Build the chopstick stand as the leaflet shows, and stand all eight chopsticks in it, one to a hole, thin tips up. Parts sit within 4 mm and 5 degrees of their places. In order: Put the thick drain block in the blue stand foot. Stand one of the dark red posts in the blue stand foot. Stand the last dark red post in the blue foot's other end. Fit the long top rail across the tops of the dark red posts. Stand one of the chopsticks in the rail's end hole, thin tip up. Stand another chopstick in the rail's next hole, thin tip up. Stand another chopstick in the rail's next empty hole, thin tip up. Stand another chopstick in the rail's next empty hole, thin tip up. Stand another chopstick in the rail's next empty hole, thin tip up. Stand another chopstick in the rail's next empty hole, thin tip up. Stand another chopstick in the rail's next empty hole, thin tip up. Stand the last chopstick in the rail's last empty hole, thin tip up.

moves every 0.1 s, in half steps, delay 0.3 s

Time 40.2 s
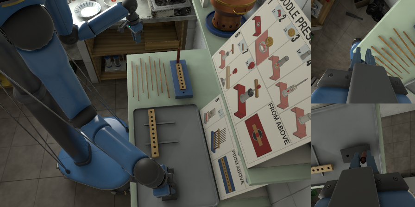C557 R511724299534594503509500400016e433679351 L470724500507600505559500420016e395680462

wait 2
R500478500
R501458504
R506450531
R510452560
R513470586
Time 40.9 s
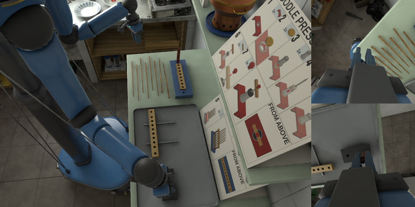C557 R511723299534594503509500400015e433679351 L470724500507600505559500420016e395680462

R517490601
R518500607
R520500606
R520500606
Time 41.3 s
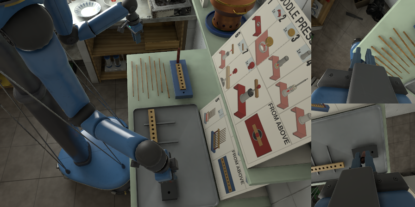C557 R513714311534594503509500400015e431680354 L470724499507600505559500420016e395680462

R518502605
R518500605
R520500608
R518500607
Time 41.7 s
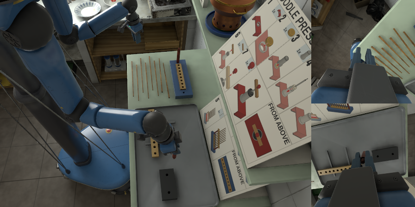C557 R518714335534594503509500400014e425680359 L470724500507600505559500420016e395680462

R518500607
R520500606
R520500606
R520500606
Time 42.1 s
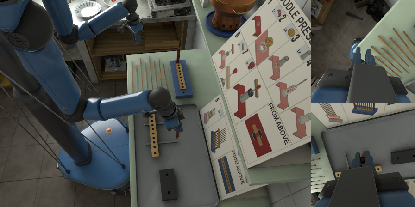C557 R522714359534594502509499400014e425680359 L470724500507600505559500420016e395680462

R520500606
R520500608
R518500605
R518500605
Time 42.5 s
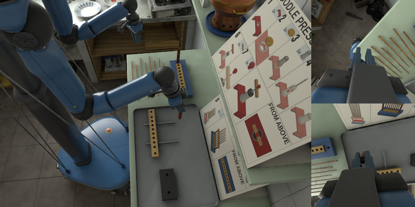C557 R525714379534594503509500400014e432680361 L470724500507600505559500420016e395680462

R519500603
R516504591
R513510570
R505518537
